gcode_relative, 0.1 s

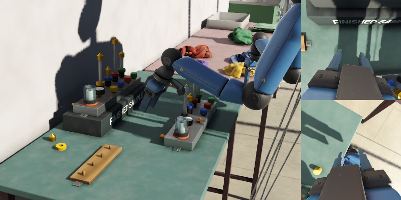R 264 -505 56, 8 -11 -99, -81 -59 -1, 46. L 585 142 101, 41 -8 -91, -20 -98 -1, 52. Base. Camera 100 1471 655, 31 -88 -35, -94 -35 3

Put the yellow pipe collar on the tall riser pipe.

M100 (base) 12.0 19.2 0.0
